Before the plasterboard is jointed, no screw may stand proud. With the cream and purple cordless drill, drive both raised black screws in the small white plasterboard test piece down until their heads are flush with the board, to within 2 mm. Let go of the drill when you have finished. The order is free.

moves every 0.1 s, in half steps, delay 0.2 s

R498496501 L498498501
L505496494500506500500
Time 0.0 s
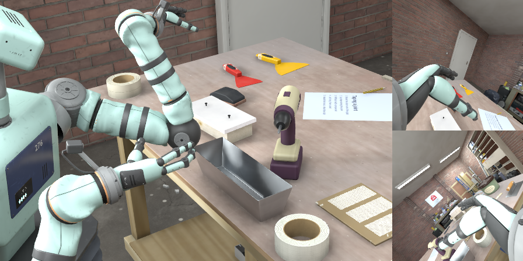C527 R479623476539492592592497461081t513490603i518589604m503590605e413687410 L488608616585537538532520408080t513510603i518411604m503411605e480667572

L516494484503514500500
R497498500 L526492471505522504500
L539490462508530504500
L546490457510536503500
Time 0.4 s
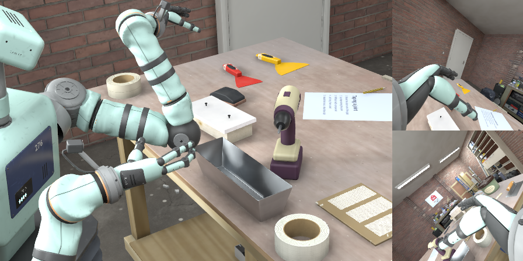C527 R479623476539492592592497461081t513490603i518589604m503590605e413687410 L491608613587537532525522406080t513510603i518411604m503411605e480667570

L547490456510536503500e495502476
L546490457511536505500e496504483
L546492457512536503500e495506486
L546492457514534502500
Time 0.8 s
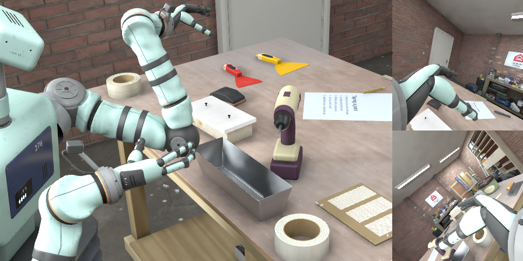C527 R479623476539492592592497461081t513490603i518589604m503590605e413687410 L502606603591539511499529404080t513510603i518411604m503411605e479666563

L545494460517532503500
L545494460520532503500
L545496460520532503500
L544496461520532503500
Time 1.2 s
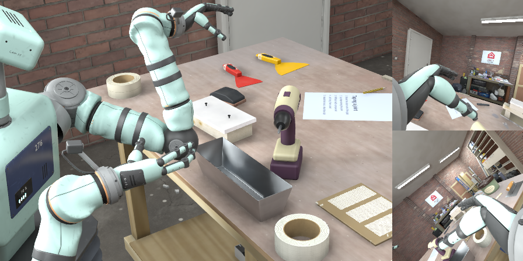C527 R479623476539492592592497461081t513490603i518589604m503590605e413687410 L513605593591542493474540412080t513510603i518411604m503411605e478667561

L544496461521532502500e500512520
L542498463524530503500
L542500465524528503500
L542500465524526503500
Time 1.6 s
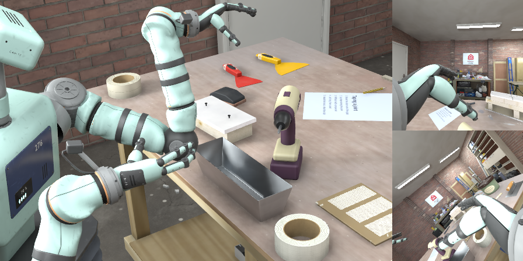C527 R479623476539492592592497461081t513490603i518589604m503590605e413687410 L523605583586547478453552429080t513510603i518411604m503411605e478669563

L542502465527524503500
L538502468530524503500
L537504469530522503500
L536506472531520505500
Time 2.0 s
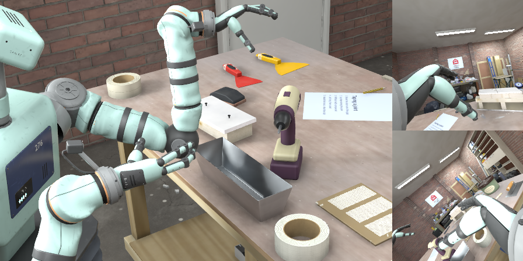C527 R479623476539492592592497461081t513490603i518589604m503590605e413687410 L533606575579555473440563451080t513510603i518411604m503411605e478670567

L533508474532520507500
L531508475532518507500
L530508476532516507500
L528510477533514508500
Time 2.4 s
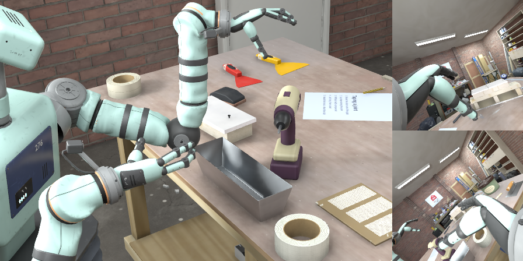C527 R479623476539492592592497461081t513490603i518589604m503590605e413687410 L541609568572565475431568477080t513510603i518411604m503411605e479668573

L523514481533512508500
L520514483534510510500
L520514486534508513500
L518516487532506514500
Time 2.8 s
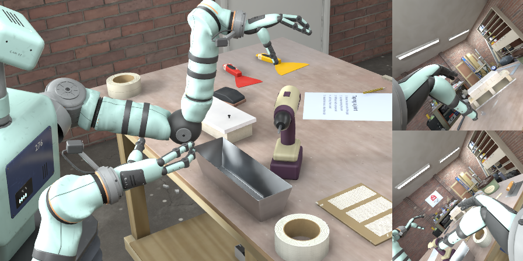C527 R479623476539492592592497461081t513490603i518589604m503590605e413687410 L548612564565575486425566502080t513510603i518411604m503411605e480665576

L515518490532506514500
L511520492533504516500
L511522495532502517500
L508520497530502518500
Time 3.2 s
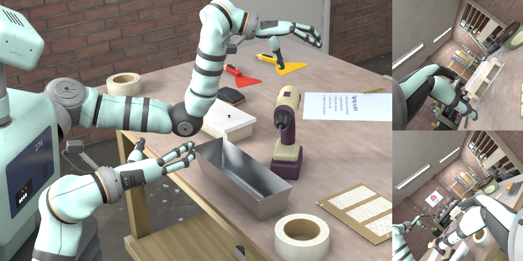C527 R479623476539492592592497461081t513490603i518589604m503590605e413687410 L552617561556583504418554521080t513510603i518411604m503411605e482660577

L506522501530500521500
L506524501529500523500
L504524502529500523500
L501524504527498525500
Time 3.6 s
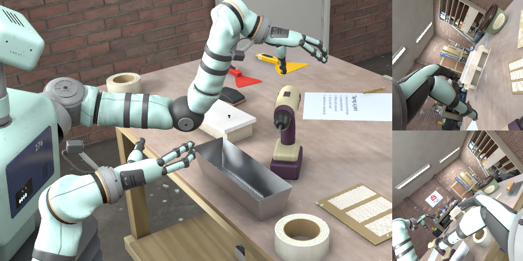C527 R479623476539492592592497461081t513490603i518589604m503590605e413687410 L554623562542587524412534533080t513510603i518411604m503411605e483655576

L499524506527496525500
L497526507526496526500
L495528511523494525500
L494526512521494526500
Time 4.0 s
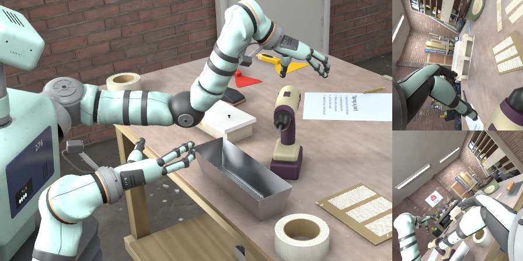C527 R479623476539492592592497461081t513490603i518589604m503590605e413687410 L554630563524587544407508536080t513510603i518411604m503411605e483651573

L495528513521494529500
L493528515519494530500
L492528516519492530500
L492524513516494526500
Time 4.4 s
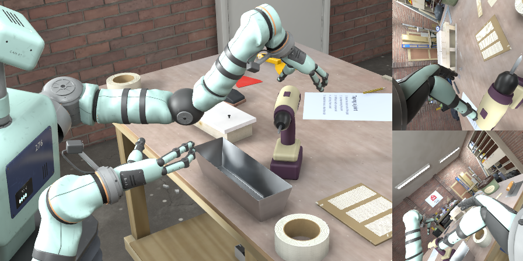C527 R479623476539492592592497461081t513490603i518589604m503590605e413687410 L553636566503581558407482531080t513510603i518411604m503411605e483647569

L493516510510496517500
L495506506504498509500
L495500503
L494498502500500500500
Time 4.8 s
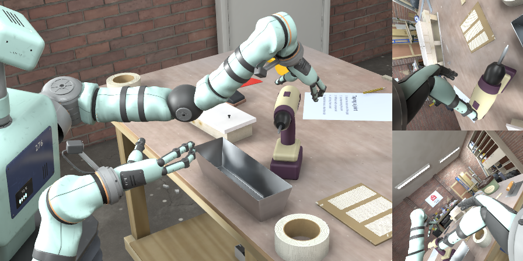C527 R479623476539492592592497461081t513490603i518589604m503590605e413687410 L552641569487574566410463524080t513510603i518411604m503411605e483643566

L496498501
hold
L494510512500498500500
L487530527e500540524
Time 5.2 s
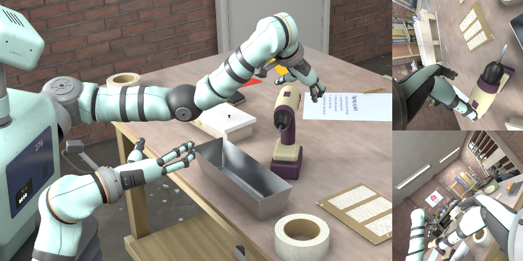C527 R479623476539492592592497461081t513490603i518589604m503590605e413687410 L552642569486574566411462524080t513510603i518411604m503411605e483643566

L485544540
L484550550
L486548549
L488540538
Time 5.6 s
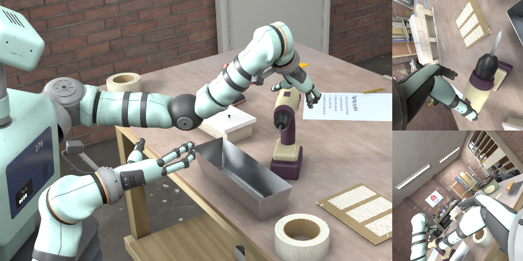C527 R479623476539492592592497461081t513490603i518589604m503590605e413687410 L550650576486574566410462523080t513510603i518411604m503411605e483651570

L490528527
L493516517
L496506508
L497500502
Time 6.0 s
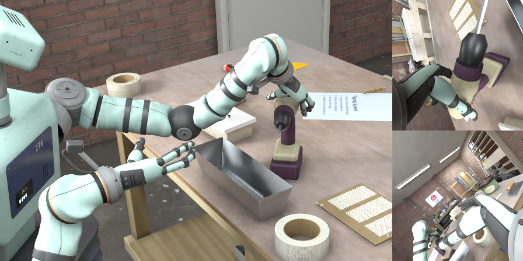C527 R479623476539492592592497461081t513490603i518589604m503590605e413687410 L548658584486574566410462523080t513510603i518411604m503411605e481662576

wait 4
L496496501
L493494500
hold
hold
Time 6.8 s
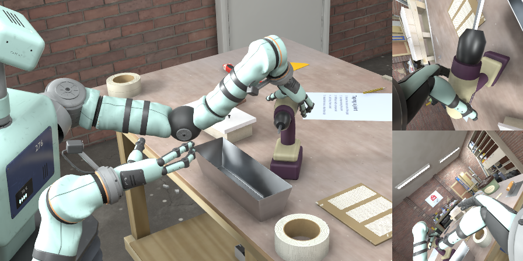C527 R479623476539492592592497461081t513490603i518589604m503590605e413687410 L548659585486574566410462523080t513510603i518411604m503411605e481663577

hold
Lt500495501i500505501m500505500
hold
Li500505501m500505500
Lt500494500i500505500m500505500
Lt500494500i500505500m500505500
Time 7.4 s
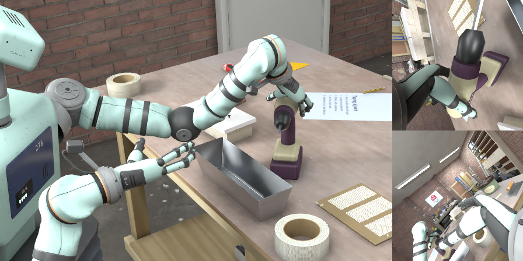C527 R479623476539492592592497461081t513490603i518589604m503590605e413687410 L547659584486574566410462523079t513507604i518415605m503414605e481663577

Li500504500m500505500
Lt500495500i500504500m500505500
Lt500494500i500504500m500505500
Lt500494500i500504500m500505500
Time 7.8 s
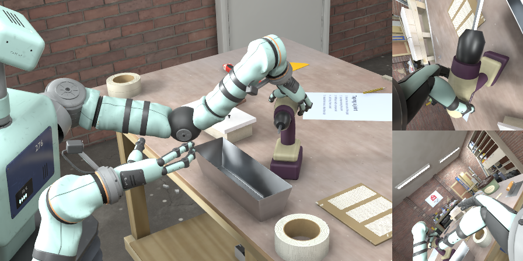C527 R479623476539492592592497461081t513490603i518589604m503590605e413687410 L547659584486574566410462523067t513500604i518421605m504420605e481663577

Lt500495500i500504500m500505500
Lt500495500i500504500m500505500
Lt500495500i500504500m500505500
Lt500495500i500504500m499500500
Lt500499500i501500500
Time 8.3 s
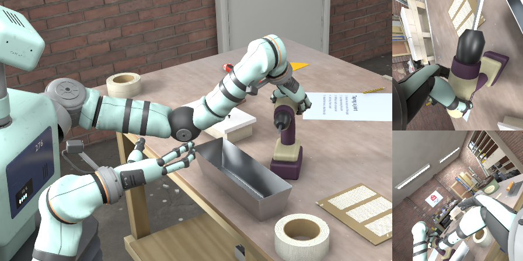C527 R479623476539492592592497461081t513490603i518589604m503590605e413687410 L547659584486574566410462523053t513493604i518427605m504427605e481663577

Lt500486499i500508500m500505500
Lt502471494i499518498m501511498
Lt503459488i499527495m501516497
Lt503461488
Lt503460487i499528494m500517497
hold
Lt503460486
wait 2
L497478500
L504462502
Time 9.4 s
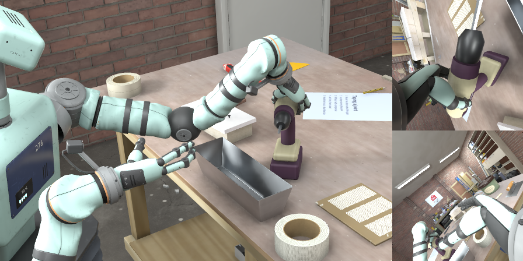C527 R479623476539492592592497461081t513490603i518589604m503590605e413687410 L547659585486574566411462523048t513490605i518430606m503428605e481663577

L535454514502510499500
L561452527502522499500
L563462541499530498500
L553478546498534497500
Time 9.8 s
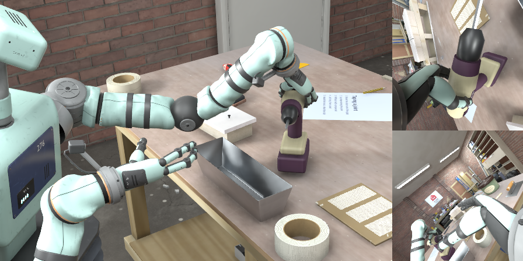C527 R480624476539492592592497461081t513490603i518589604m503590605e413687410 L554654587488573567412461528048t516489604i518429606m503428606e482656579

L537486545499536496500
L525484541499536496500
L512484538500536497500
L503484535500536497500
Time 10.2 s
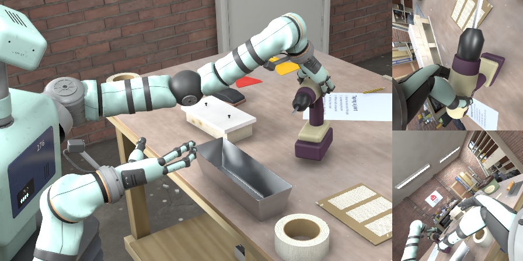C527 R480623477539492592592497461081t513490603i518589604m503590605e413687410 L566652597506574567422461549048t517489604i518429606m503428606e483642587

L496486532499536498500
L492488533499536498500
L487488534499534498500
L483488532499534498500
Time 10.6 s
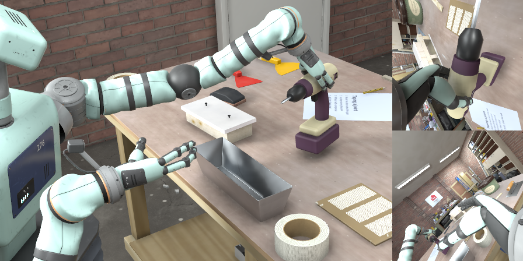C527 R479623477539492592592497461081t513490603i518589604m503590605e413687410 L569651606524574563438462568048t517489604i518429606m503428606e481641594

L479488530500534500500
L476488532500534500500
L473488531500534500500
L470488531499534498500
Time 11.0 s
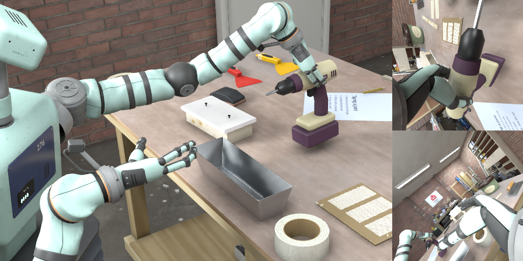C527 R480623477539492592592497461081t513490603i518589604m503590605e413687410 L568651614540574554459462583048t517489604i518429606m503428606e479642601

L468490530500534500500
L467490529500534500500
L465492530500534500500
L465492530500534500500
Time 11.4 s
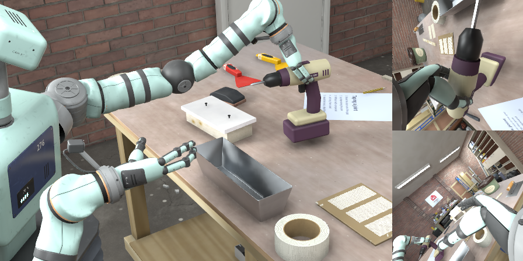C527 R479623477539492592592497461081t513490603i518589604m503590605e413687410 L563651622554574541482462591048t517489604i518429606m503428606e476642607

L462492530500534500500
L461494525500532500500
L470500517500522500500
L482504506500510500500
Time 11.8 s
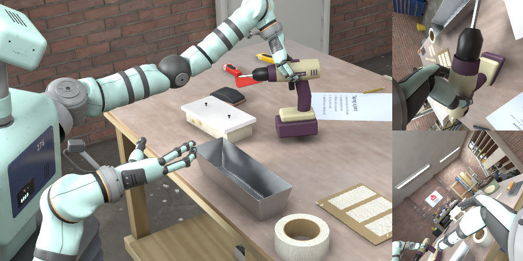C527 R480623477539492592592497461081t513490603i518589604m503590605e413687410 L558652629563573525507462592048t517489604i518429606m503428606e474640612

L489500498
L489492495t498461486
hold
hold
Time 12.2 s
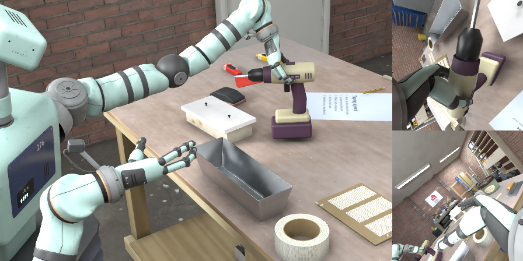C527 R480624477539492592592497461081t513490603i518589604m503590605e413687410 L556655631565573521514462591048t517489604i518429606m503428606e473641614

hold
hold
hold
L487486492
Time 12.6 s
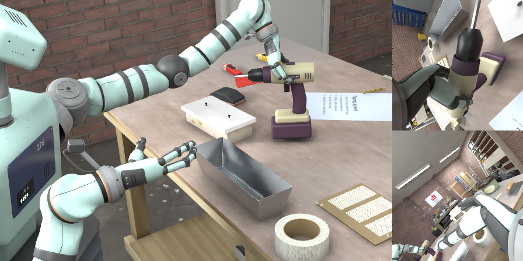C527 R479623477539492592592497461081t513490603i518589604m503590605e413687410 L556655631565573521514462592048t516489604i518429606m503428606e473641614

L486484490
hold
hold
L489490495501500502500
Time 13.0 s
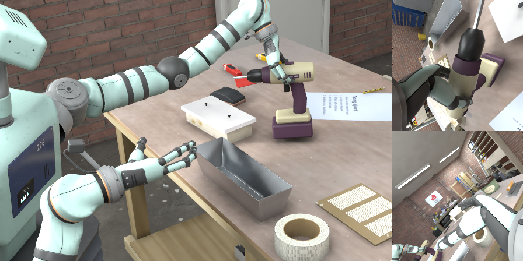C527 R480624477539492592592497461081t513490603i518589604m503590605e413687410 L555655630565573521514462592048t516489604i518429606m503428606e472642614

L491496494505500507500
L493502493507500510500
L491502494505500507500
L489500495502500503500
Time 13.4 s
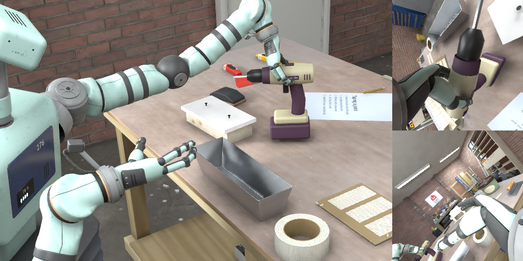C527 R479623477539492592592497461081t513490603i518589604m503590605e413687410 L555657630561575523515460590048t516489604i518429606m503428606e473641613

L489498495
L489498495
R493496497
hold
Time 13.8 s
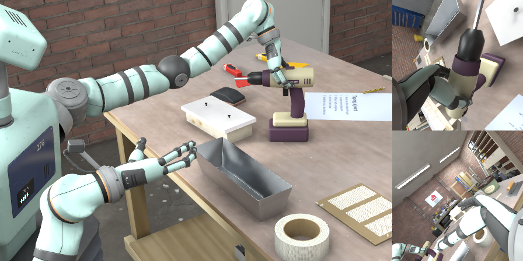C527 R479623477539492592592497461081t513490603i518589604m503590605e413687410 L555658630561576524516459590048t516489604i518429606m503428606e473641613

hold
hold
L495500496t499479496i500515498m501509499
Lt501500500i500499500m500500501
Lt501500500m500499500
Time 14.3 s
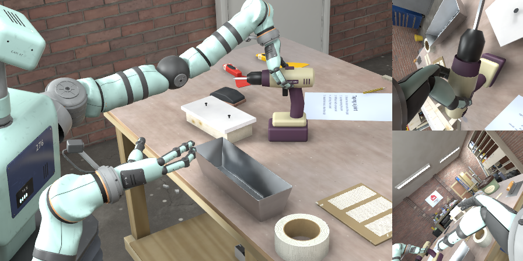C527 R479623477539492592592497461081t513490603i518589604m503590605e413687410 L555658630560576523516460590048t515489604i518429606m503428605e473642613

Lt501500500i500497500m500497500
Lt500499500i500497500m500497500
Lt500500499i500496500m500496500
Lt499508499i500491500m500492500
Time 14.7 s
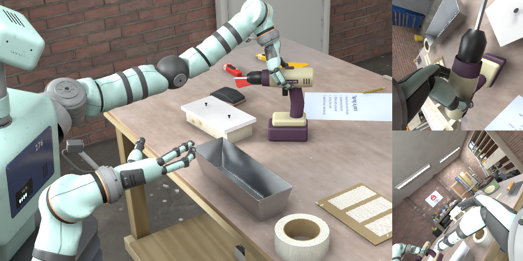C527 R479623477539492592592497461081t513490603i518589604m503590605e413687410 L554659630560576524516459590053t515493604i518428606m503427606e473642613

Lt499514499i500489500m500487499
Lt498518498i500490499m501487499
Lt499511499i500492498
hold
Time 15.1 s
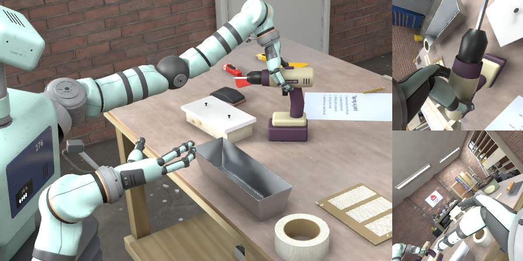C527 R479623477539492592592497461081t513490603i518589604m503590605e413687410 L555659630560576524516459590069t514500604i518419606m503419606e473642613

L496496498m500499500
hold
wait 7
L496494498
hold
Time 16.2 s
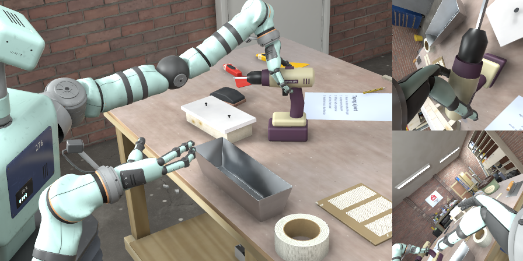C527 R479623477539492592592497461081t513490603i518589604m503590605e413687410 L555659630560576524516459590080t513511603i518414605m503410605e473642613

hold
hold
L493494497
L489490495
L483482493
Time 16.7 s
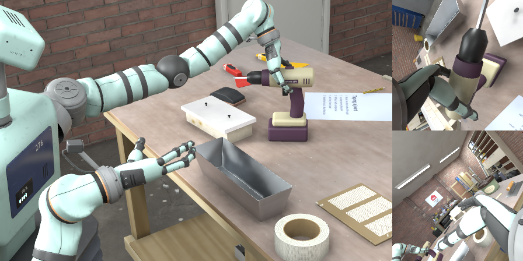C527 R479623477539492592592497461081t513490603i518589604m503590605e413687410 L555659630560576524516459590080t513511603i518414605m503410605e473641613

L476470490
L463454487
L450438482e483506527
L443430479e468492545
